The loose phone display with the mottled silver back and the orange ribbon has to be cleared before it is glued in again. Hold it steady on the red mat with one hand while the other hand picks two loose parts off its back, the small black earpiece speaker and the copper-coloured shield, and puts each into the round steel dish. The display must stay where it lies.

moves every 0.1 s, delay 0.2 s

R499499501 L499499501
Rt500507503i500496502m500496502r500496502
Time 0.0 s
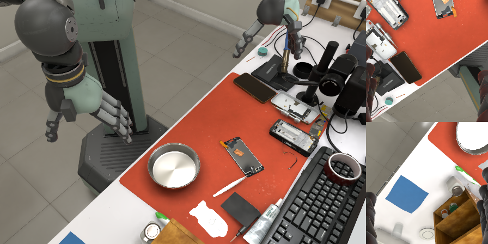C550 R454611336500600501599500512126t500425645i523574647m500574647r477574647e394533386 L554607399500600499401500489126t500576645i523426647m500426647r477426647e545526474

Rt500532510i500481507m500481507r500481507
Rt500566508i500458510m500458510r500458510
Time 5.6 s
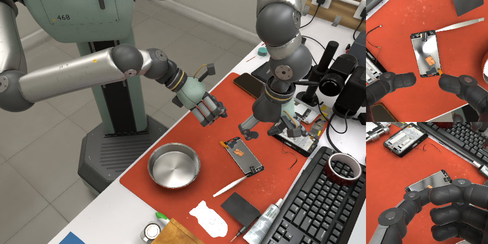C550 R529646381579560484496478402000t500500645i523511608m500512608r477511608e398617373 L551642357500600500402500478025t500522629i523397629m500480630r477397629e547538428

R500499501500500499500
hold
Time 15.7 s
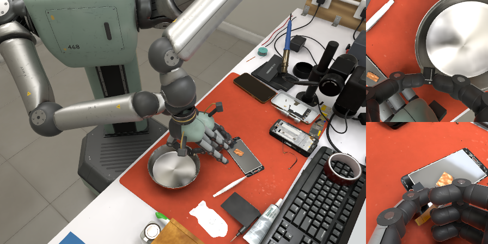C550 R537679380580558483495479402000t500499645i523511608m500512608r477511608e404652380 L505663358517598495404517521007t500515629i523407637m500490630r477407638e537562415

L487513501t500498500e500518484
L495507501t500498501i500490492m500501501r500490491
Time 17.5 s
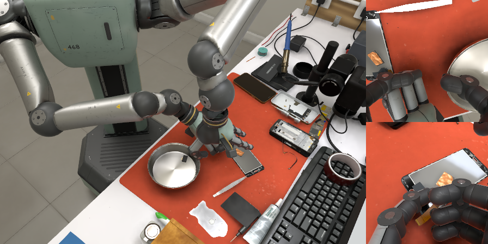C550 R537679381580558484495479402000t500500645i523511608m500512608r477511608e404652380 L523663358505600500407505464029t500524629i523398630m500477631r477398629e548568421

L522501512501481503500e509503515
L522502515502481503500e509502515
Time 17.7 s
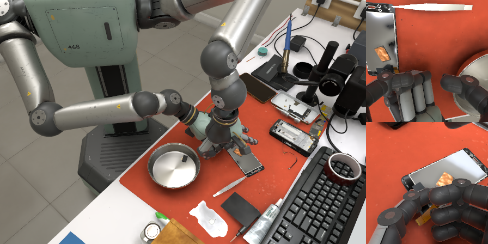C550 R537679381580558484495479402000t500500645i523511608m500512608r477511608e404652380 L528664360502600502413502452029t500524629i523398630m500477631r477397629e550569425

L522505517502482503500e509504515
L522508517502482503500
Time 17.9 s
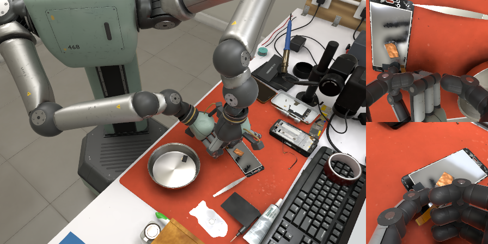C550 R537679381580558484495479402000t500500645i523511608m500512608r477511608e404652380 L533665363499600502421501439029t500524629i523398630m500477631r477397629e552570428

L521513516502484503500e509509512
L516519512502490501500e505506505
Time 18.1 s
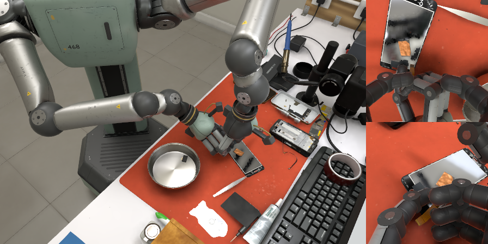C550 R537679381580558484495479402000t500500645i523511608m500512608r477511608e404652380 L538666366496600504430500429029t500524629i523398630m500477631r477397629e555570432

L509520507501495500500e504507500
L503513504e503505499
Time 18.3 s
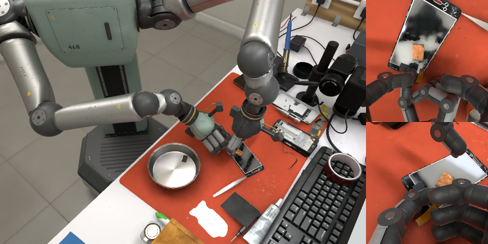C550 R537679381579558484495479402000t500500645i523511608m500512608r477511608e404652380 L543670370493600505438499422029t500524629i523398630m500477631r477397629e557573436

L500503502
hold
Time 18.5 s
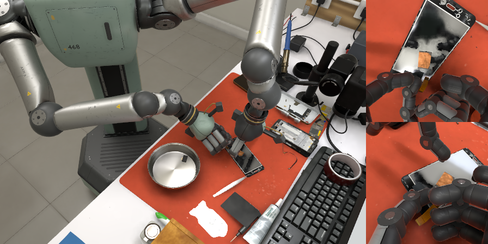C550 R537679381580558484495479402000t500500645i523511608m500512608r477511608e404652380 L544674371493600505440500420029t500524629i523398630m500477631r477397629e558574436

Rt500498502
L499501501
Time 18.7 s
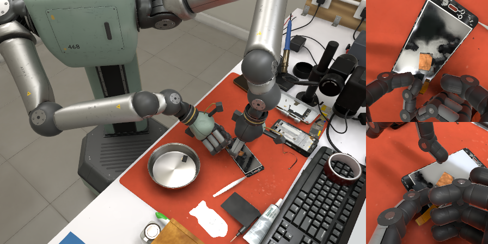C550 R537679381580558484495479402000t500500645i523511608m500512608r477511608e404652380 L544674371493600505440500420029t500524629i523398630m500477631r477397629e558574436

L500506501500501500500
L500512502500502500500
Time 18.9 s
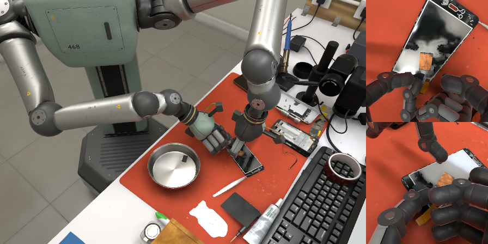C550 R537679381580558484495479402000t500500645i523511608m500512608r477511608e404652380 L544674371493600505440500420029t500524629i523398630m500477631r477397629e558574436

Rt500498501 L500515502500502500500
L500514502500502500500
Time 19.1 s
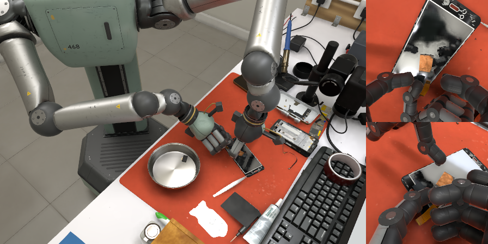C550 R536679381580558484495479402000t500500645i523511608m500512608r477511608e404652380 L544676371493600505439500420029t500524629i523398630m500477631r477397629e558575436

L500510501
L499507500
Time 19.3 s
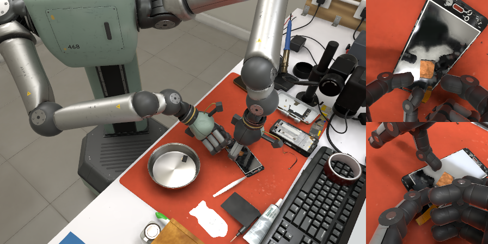C550 R536679381580558484495479402000t500500645i523511608m500512608r477511608e404652380 L544680371493600506438500421029t500524629i523398630m500477631r477397629e559576435

hold
hold
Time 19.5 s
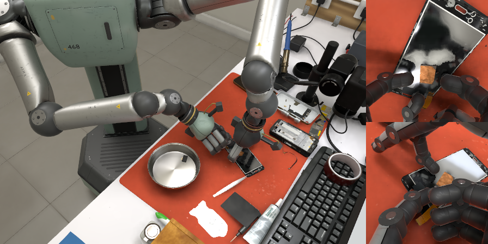C550 R536679381580558484495479402000t500500645i523511608m500512608r477511608e404652380 L545682372493600506438500422029t500524629i523398630m500477631r477397629e559577434

L499499501
Rt500497501
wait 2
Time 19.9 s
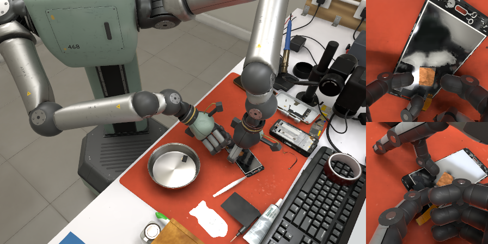C550 R537679381580558484495479402000t500500645i523511608m500512608r477511608e404652380 L545683371493600505438500422029t500524629i523398630m500478631r477397629e559577434

L500500501
L500501501
L499501501
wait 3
Lt500498500m500502500
Lt500495500m500505500
hold
Rt500498501 Lm500505500
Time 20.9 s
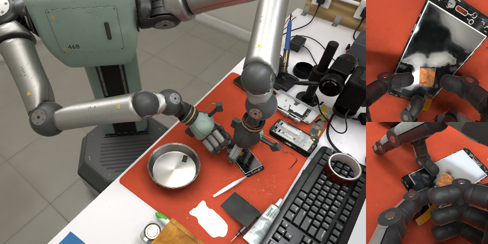C550 R537679381580558483495479402000t500500645i523511608m500512608r477511608e404652380 L545683371493600505438500422029t500524629i523398630m500478630r477397629e559578434

Lt500497500m500504500
Lm500504500
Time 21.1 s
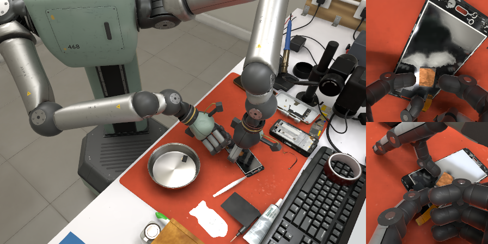C550 R537679381580558484495479402000t500500645i523511608m500512608r477511608e404652380 L545683371493600505438500422022t500521629i523398630m500481630r477397629e559578434

Lt500497500m500504500
Lm500504501
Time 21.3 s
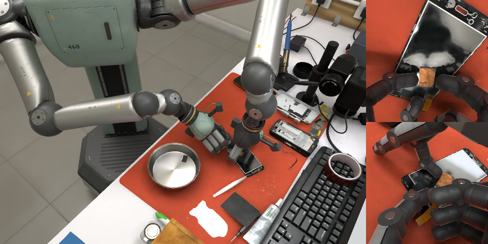C550 R537679381580558484495479402000t500500645i523511608m500512608r477511608e404652380 L545683371493600505438500422018t500520629i523398630m500483630r477397629e559578434

Lt500497501m500504501
Lt500499501m500501501
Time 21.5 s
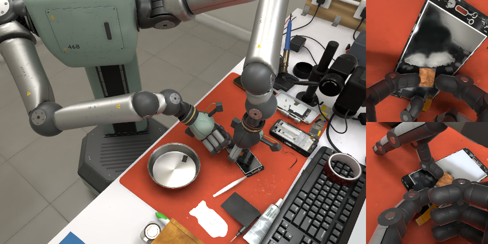C550 R537679381580558484495479402000t500500645i523511608m500512608r477511608e404652380 L545683371493600505438500422015t500518628i523398630m500486630r477397629e559578434

Lt500500499i500500499m500502498r500502502
Lt500499499i500503502m500503498r500506505
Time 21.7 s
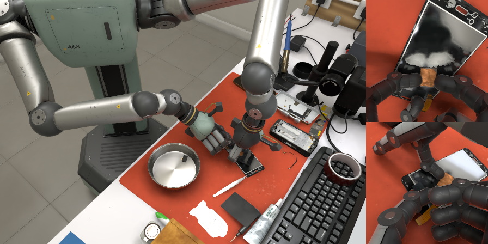C550 R537679381580558483495479402000t500500645i523511608m500512608r477511608e404652380 L545683371493600505438500422012t500517629i523398630m500487631r477397629e559578434

Lt500498499i500504503m500505498
Li500503503m500504499r500506505
